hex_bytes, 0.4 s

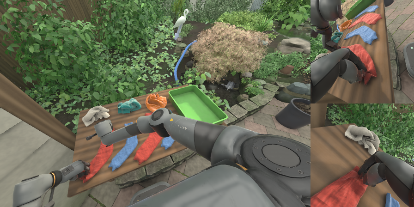R -343 690 365, 0 100 0, -46 0 89, 0, tips 16 49 119, 24 55 123, 6 54 123, -13 51 121. L -393 689 106, -1 100 1, -59 0 -81, 0, tips 16 -47 120, 24 -53 124, 6 -56 124, -13 -51 121. Base. Camera 706, 0 73 68, 100 0 0

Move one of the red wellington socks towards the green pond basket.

7E37FB6E1800800800FFF8008008008008008008008008008027F48008117DC6D7800800800FFF8008008007F38107F980080080080180F800800800800
